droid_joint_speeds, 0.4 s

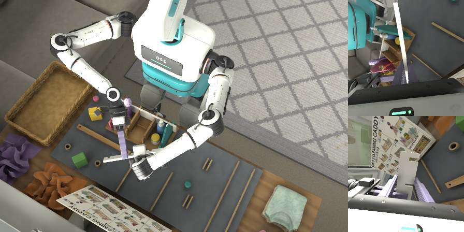R joints 103 30 -109 117 -145 43 -11, 535 45 185, 64 54 -54, -42 -35 -84, 59. L joints 107 19 -118 55 -33 93 -21, 498 99 177, -41 -34 -84, 65 54 -54, 10. Torso joints 289. Base. Camera 904 443 1583, -40 -20 -89, -49 87 3

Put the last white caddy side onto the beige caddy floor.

[0.00, 0.00, 0.00, 0.00, -0.01, 0.00, 0.00, 0.33, 0.00, 0.00, 0.00, 0.00, 0.00, 0.00, 0.00, 1.00, 0.000, 0.000, 0.000, 0.000]
